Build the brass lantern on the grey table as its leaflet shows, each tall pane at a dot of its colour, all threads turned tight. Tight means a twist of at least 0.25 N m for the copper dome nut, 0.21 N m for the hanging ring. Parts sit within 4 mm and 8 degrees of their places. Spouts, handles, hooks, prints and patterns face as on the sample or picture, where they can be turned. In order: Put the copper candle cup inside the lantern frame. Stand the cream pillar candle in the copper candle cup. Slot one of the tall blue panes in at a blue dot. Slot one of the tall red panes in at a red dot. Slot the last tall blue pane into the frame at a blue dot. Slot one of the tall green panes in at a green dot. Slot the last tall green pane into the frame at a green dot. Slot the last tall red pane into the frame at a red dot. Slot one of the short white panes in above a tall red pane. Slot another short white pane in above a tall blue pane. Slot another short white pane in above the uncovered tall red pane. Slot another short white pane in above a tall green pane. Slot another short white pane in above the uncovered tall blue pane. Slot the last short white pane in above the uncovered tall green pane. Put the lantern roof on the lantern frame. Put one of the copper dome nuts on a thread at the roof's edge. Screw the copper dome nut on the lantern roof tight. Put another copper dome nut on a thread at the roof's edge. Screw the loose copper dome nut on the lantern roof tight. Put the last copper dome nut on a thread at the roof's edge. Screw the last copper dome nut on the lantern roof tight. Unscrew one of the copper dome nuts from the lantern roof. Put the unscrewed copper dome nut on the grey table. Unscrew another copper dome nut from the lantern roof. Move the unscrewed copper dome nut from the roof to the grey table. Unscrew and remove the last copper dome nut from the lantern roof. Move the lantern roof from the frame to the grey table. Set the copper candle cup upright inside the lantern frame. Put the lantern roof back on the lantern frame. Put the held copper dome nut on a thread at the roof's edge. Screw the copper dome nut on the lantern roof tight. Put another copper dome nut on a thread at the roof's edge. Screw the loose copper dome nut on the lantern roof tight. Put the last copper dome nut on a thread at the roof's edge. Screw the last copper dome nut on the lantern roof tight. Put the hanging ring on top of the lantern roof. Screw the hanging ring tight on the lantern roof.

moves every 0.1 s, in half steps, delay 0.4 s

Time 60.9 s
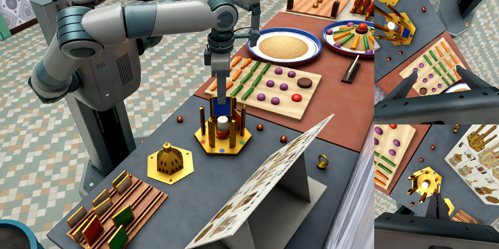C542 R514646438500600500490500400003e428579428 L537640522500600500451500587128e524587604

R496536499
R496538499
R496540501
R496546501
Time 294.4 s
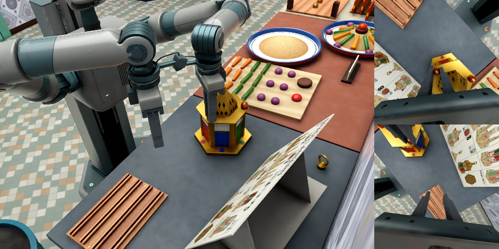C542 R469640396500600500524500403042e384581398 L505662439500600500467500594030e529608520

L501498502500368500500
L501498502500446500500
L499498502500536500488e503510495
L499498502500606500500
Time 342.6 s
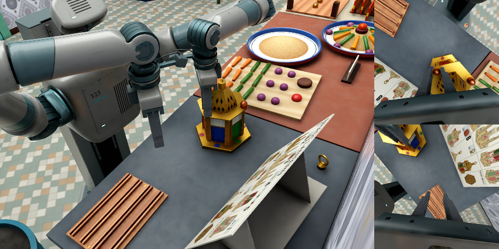C542 R470640396500600500524500403042e391568365 L502662446499600500494500600028e548608516

L498498501500354500500e478452517
L498498501500352500500
L498498501500368500500
L498498501500446500500e488482503
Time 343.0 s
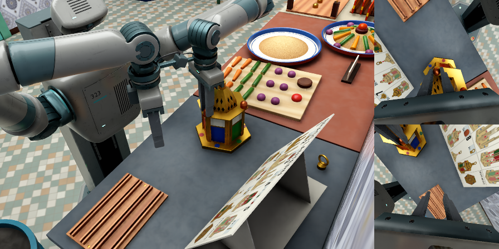C542 R470640396500600500524500403042e391568365 L502662446499600500443500582022e547604518

L498498501500536500510
L496498501500608500505
L498498501500636500500e523546479
L499498502499644498500
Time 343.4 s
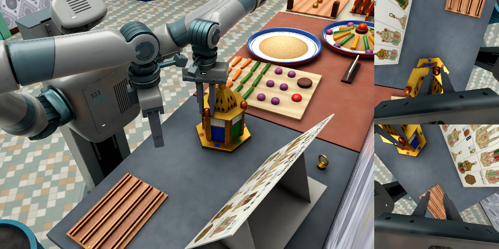C542 R470640396500600500524500403042e391568365 L502662446500600499401500517022e543596521

L499498502499646498500
L497498503500648500500e521550479
L498498501500632500500
L500498500500556500500
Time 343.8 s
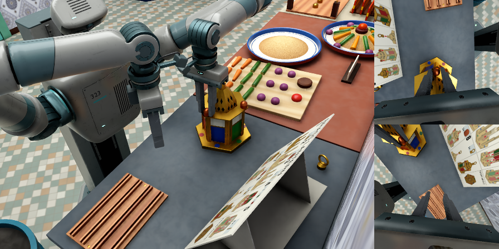C542 R470640396500600500524500403042e391568365 L502662446499600500424500565027e545600520

L498500501502470499488e496490501
L498500501502402499500
L496498501502372499500
L498500501502364499500e482456516
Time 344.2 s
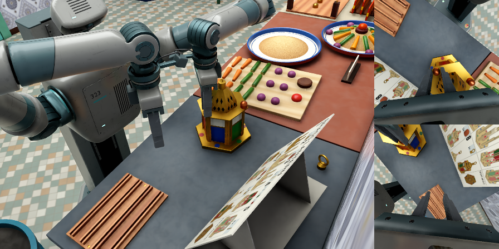C542 R470640396500600500524500403042e391568365 L502662447499600500493500600027e548607517

L498500501500364500500
L498500501500364500500
L498500501500370500500e479458512
L498500501500406500500
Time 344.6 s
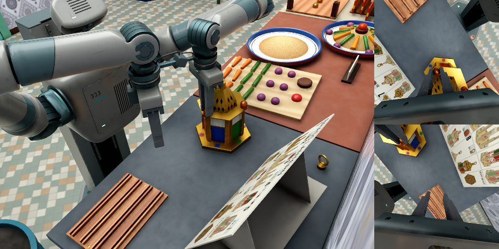C542 R470640396500600500524500403042e391568365 L502662446500600500447500585022e547605518

L498500501500448500500
hold
hold
hold
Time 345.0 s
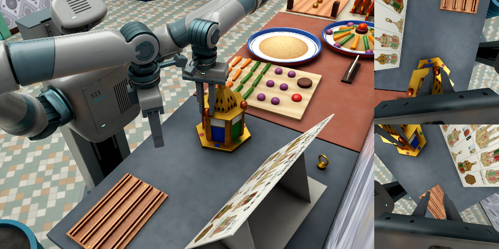C542 R470640396500600500524500403042e391568365 L502662446500600499403500525022e544597521

hold
L498498501500544500510
L496498501500588500506
L498498501500624500500e522544483
L498498501500634500500
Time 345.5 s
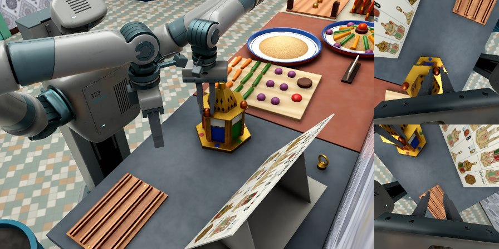C542 R470640396500600500524500403042e391568365 L502662446500600499401500510022e542595521

L499498502500636500500
L498498501500636500500e519546480
L499500502500636500500
L498500501500622500500
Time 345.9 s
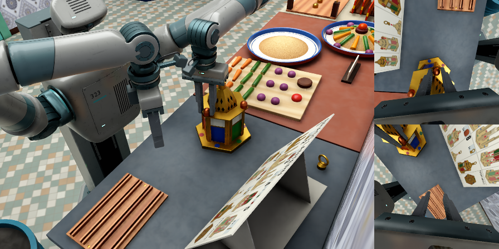C542 R470640396500600500524500403042e391568365 L502662446500600499411500546028e544599520

L498498501500548500500e506516492
L498498501502460499488
L498498501502392499500e485462515
L498498501502362499500
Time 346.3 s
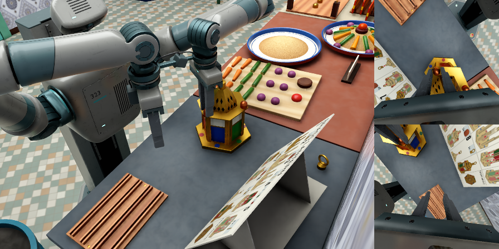C542 R470640396500600500524500403042e391568365 L502662446499600500469500595028e548606517

L498498501500354500500
L498498501502354499500e478452517
L498498501502354499500
L498498501500368500500
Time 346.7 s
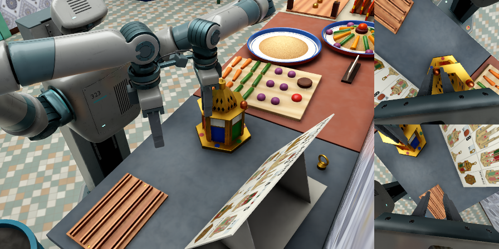C542 R470640396500600500524500403042e391568365 L502662446499600500461500592022e547604518

L498498501500446500500e491482505
L498498501500536500510
L496498501500608500505
L498498501500636500500e524548481
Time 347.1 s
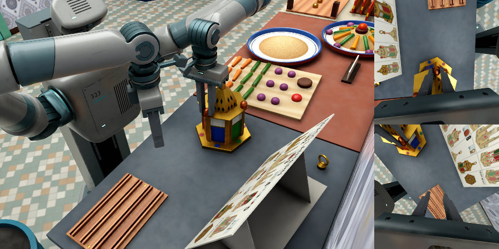C542 R470640396500600500524500403042e391568365 L502662446500600500410500543022e544598520

L498498501500644500500
L499498502500646500500e521548479
L499498502500646500500
L499500502500632500500e517544481
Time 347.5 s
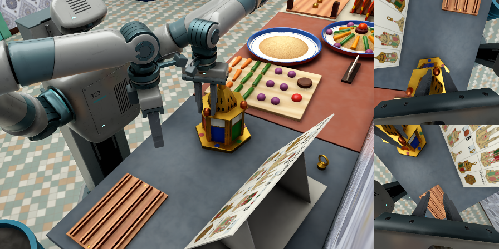C542 R470640396500600500524500403042e391568365 L502662446500600500412500548027e545600519

L498500501500554500500
L498500501500464500488
L498498501500394500500e485464515
L496498501500364500500
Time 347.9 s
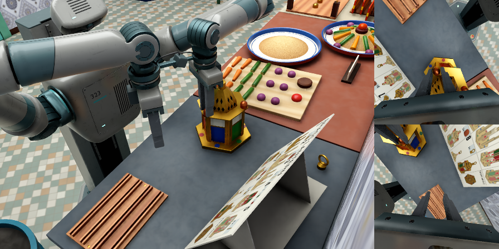C542 R470640396500600500524500403042e391568365 L502662447500600500476500597027e548608516

L498498501502354499500
L498498501502352499500e478452517
L498498501500352500504
L498498501500368500500
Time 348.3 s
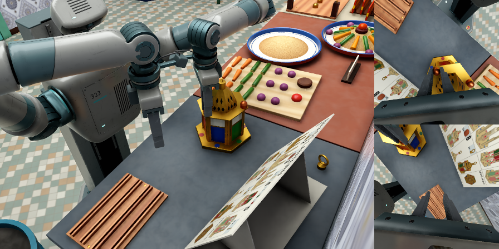C542 R470640396500600500524500403042e391568365 L502662446499600500471500596023e548606517

L498498501500446500500e491482505
L498498501500536500510
L496498501500608500505
L498498501500638500500e524548481
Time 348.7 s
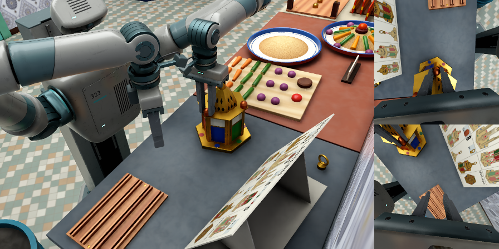C542 R470640396500600500524500403042e391568365 L502662446500600499409500542023e544598520

L498498501500646500500
L499498502500646500500e519546480
L499498502500646500500
L499500502500632500500
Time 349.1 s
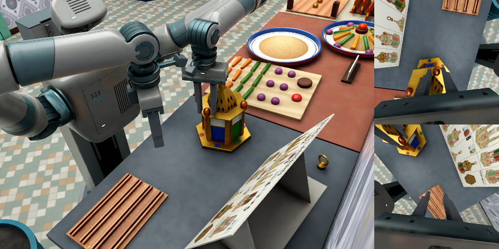C542 R470640396500600500524500403042e391568365 L502662446500600499412500548028e545600520

L498500501500556500500e507520488
L498500501502470499488
L498498501502402499500
L496498501500372500500e482458518
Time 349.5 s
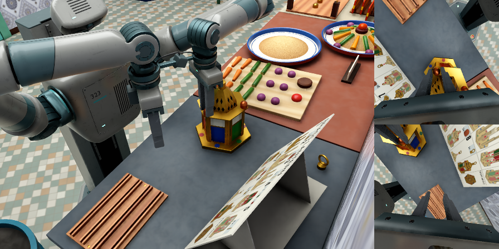C542 R470640396500600500524500403042e391568365 L502662447499600500476500597028e548608517

L496498501500364500500
L496498501500362500500
L498498501500364500500e477454515
L498498501500370500500
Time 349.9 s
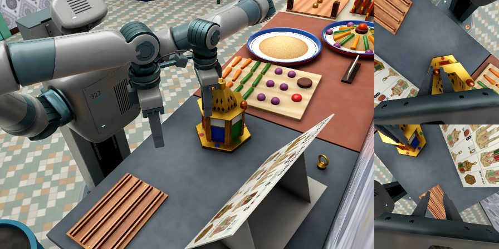C542 R470640396500600500524500403042e391568365 L502662446499600500473500596022e548607517

L498498501500406500500
hold
hold
hold
